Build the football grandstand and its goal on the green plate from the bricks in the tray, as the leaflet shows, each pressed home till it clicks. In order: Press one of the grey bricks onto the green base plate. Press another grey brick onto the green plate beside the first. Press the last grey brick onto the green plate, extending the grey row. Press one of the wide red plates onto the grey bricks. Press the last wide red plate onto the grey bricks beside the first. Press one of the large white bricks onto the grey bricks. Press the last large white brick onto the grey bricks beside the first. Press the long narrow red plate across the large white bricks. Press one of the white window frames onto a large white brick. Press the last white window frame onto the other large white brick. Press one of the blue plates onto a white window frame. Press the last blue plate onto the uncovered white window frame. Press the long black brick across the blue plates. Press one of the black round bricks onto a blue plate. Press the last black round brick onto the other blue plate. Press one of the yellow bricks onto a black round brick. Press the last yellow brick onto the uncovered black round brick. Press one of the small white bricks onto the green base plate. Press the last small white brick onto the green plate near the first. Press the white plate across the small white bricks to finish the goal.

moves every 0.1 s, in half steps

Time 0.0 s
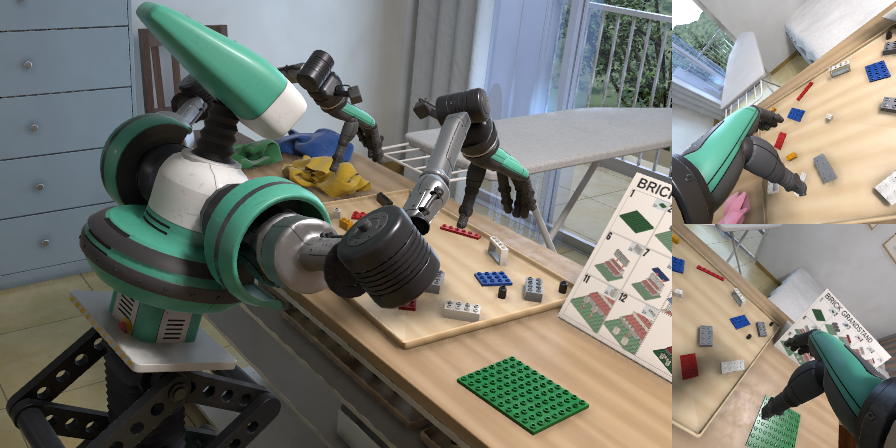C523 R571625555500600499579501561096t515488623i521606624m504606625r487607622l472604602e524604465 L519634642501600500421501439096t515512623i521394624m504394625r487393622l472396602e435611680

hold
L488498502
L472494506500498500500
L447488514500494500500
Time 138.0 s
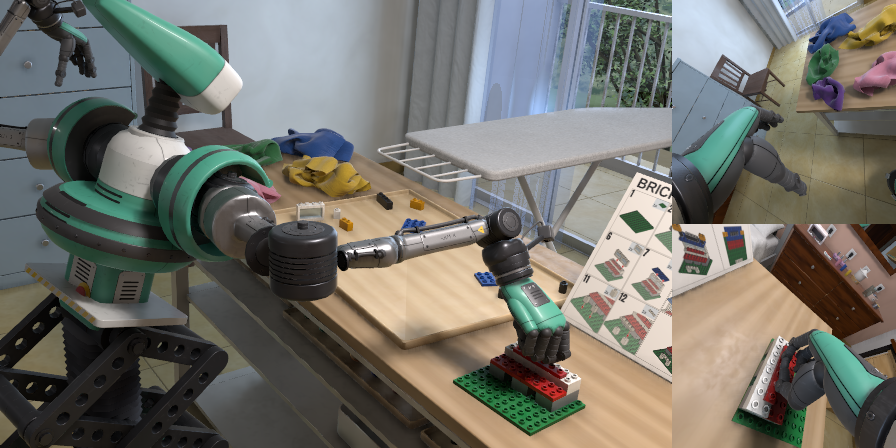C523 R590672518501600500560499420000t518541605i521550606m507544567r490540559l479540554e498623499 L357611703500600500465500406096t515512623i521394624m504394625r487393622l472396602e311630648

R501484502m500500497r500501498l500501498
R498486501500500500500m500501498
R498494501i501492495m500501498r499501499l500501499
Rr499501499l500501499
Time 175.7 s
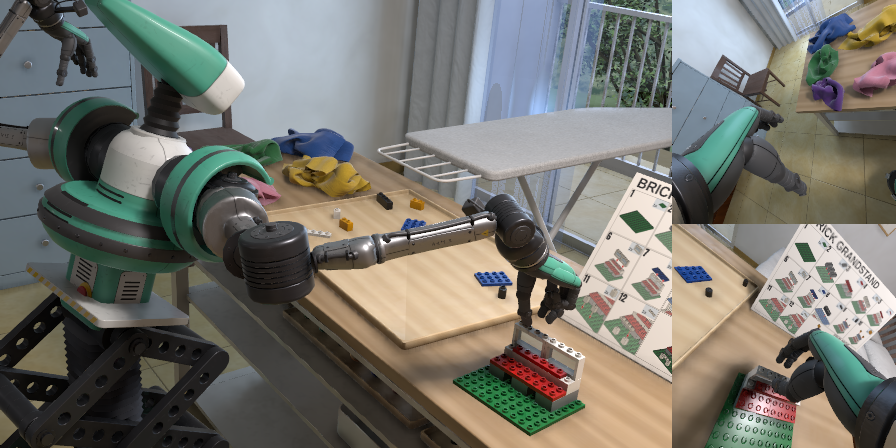C523 R590657528501600505586497550024t515527625i524566626m506566625r490540566l478539559e489622494 L358611703500600500465500406096t515512623i521394624m504394625r487393622l472396602e311630648

Rt500490501i498513502m499491494
Rt500476502i496526502m499481476
Rt501469500i494531499m500481461
Rt501471497i495525496m501490462
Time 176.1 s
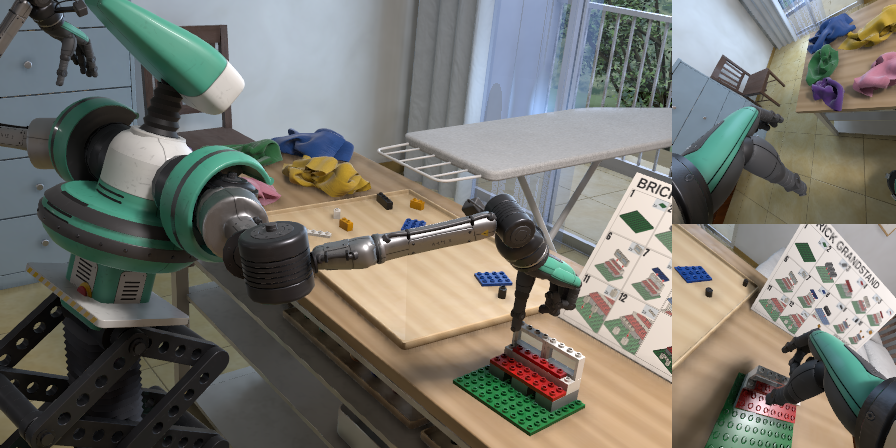C523 R590657528501600505586497550056t515500626i519597627m505545592r490540566l478539559e489622494 L358611703500600500465500406096t515512623i521394624m504394625r487393622l472396602e311630648

Rt500483496i495514496m501496478
hold
Rm500499495
hold
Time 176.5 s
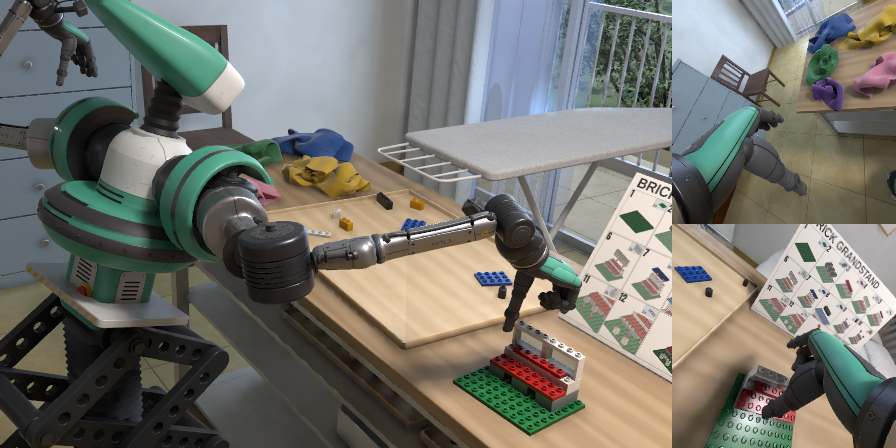C523 R590657528501600505586497550072t515488623i515606624m506543576r490540566l478539559e489622494 L358611703500600500465500406096t515512623i521394624m504394625r487393622l472396602e311630648

hold
hold
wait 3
R497490514500504500500t500511502i500495502
R491482531500506500500t500515502i500490502
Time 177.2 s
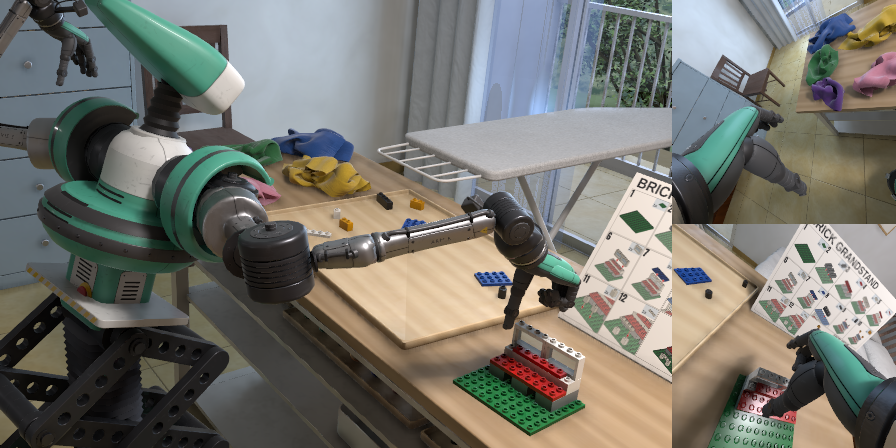C523 R590655530501600505587497549065t515494624i515603625m506543575r490540566l478539559e489622494 L358611703500600500465500406096t515512623i521394624m504394625r487393622l472396602e311630648

R484480560500510500500t500516497i500489501
R479486583500512500500t500512492i500488498
R475494602498516501500t501511486i500489492
R473500607498518501500t501509486i500487484
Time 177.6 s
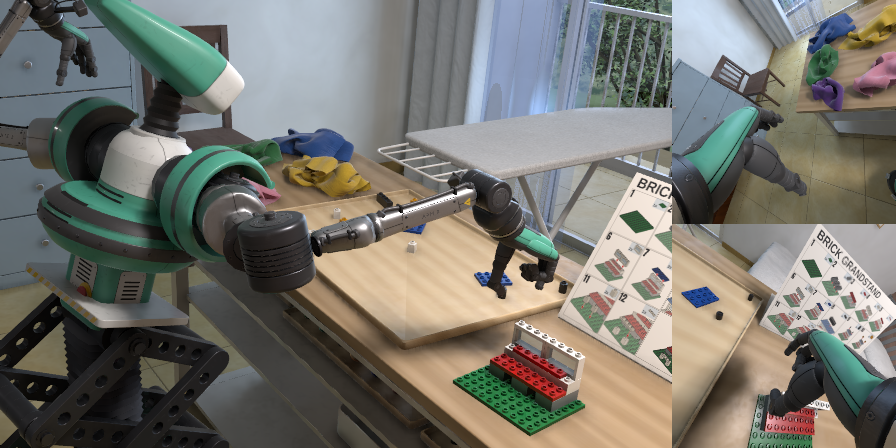C523 R585653547501600504592497540037t516512614i515585620m506543575r490540566l478539559e489618495 L358611703500600500465500406096t515512623i521394624m504394625r487393622l472396602e311630648

R473504609500518500500t501505491i501491485e529494514
R473506609500516500500i500497493
R474506611500516500500t500502499i500500501m500500499
R473510609501518502500t499500500i500500499
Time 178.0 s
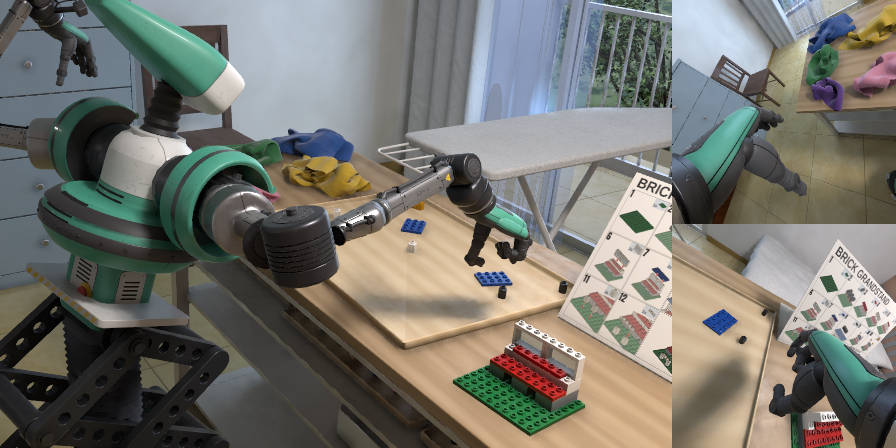C523 R580654570502600503596497529031t516516607i515579611m506543574r490540566l478539559e496617499 L358611703500600500465500406096t515512623i521394624m504394625r487393622l472396602e311630648

R472510610501518502500
R473512609498518501500
R473512609498518501500t500500499
R474512611500518500500
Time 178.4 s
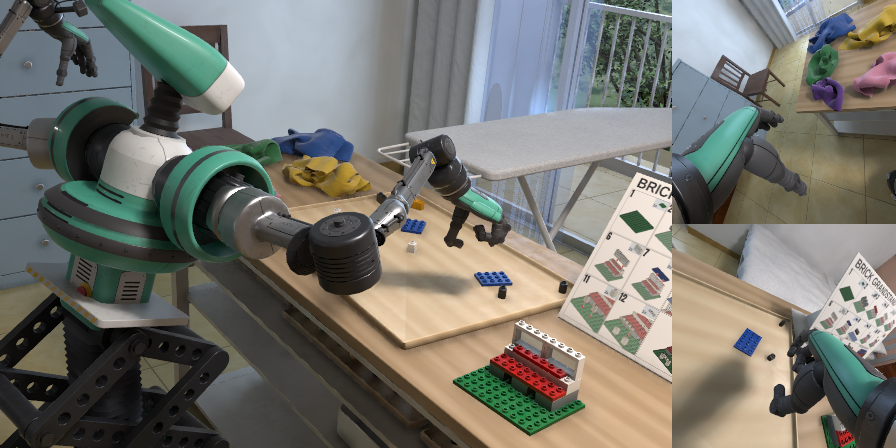C523 R574657593501600502599498516031t516516607i516579608m506543574r490540566l478539559e512624509 L358611703500600500465500406096t515512623i521394624m504394625r487393622l472396602e311630648

R473514609500516500500
R473516609500516500500e574562609
R473516609498518501500e564554617
R473516609498518501500
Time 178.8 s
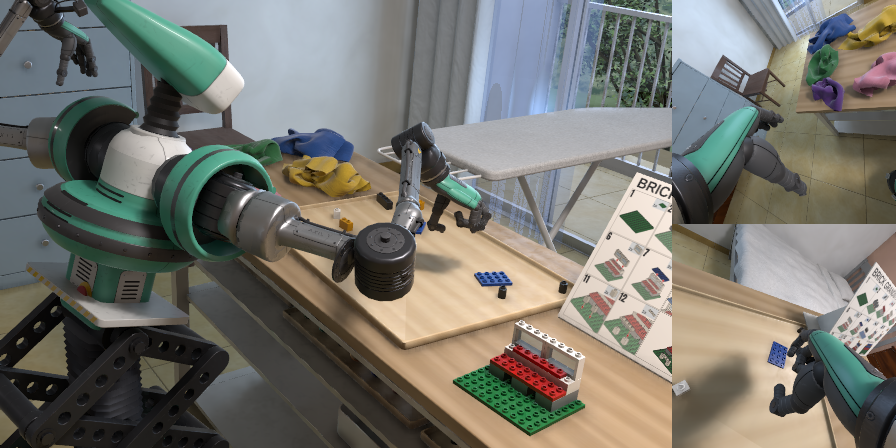C523 R569660616501600502600499503030t516516607i516579608m506543574r490540566l478539559e528637530 L358611703500600500465500406096t515512623i521394624m504394625r487393622l472396602e311630648

R473520609498516501500
R473518609500516500500
R473522609500516500500
R473522609500516500500
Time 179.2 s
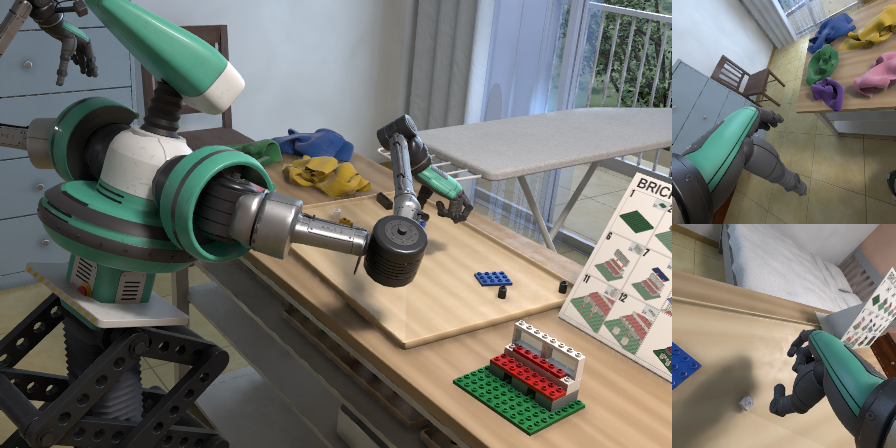C523 R563665639501600501600499491030t516516607i516579608m506543574r490540566l478539559e534644557 L358611703500600500465500406096t515512623i521394624m504394625r487393622l472396602e311630648

R473524609500516500500
R473524607500518500500e486502615
R475528602500516500500
R477530595500514500500
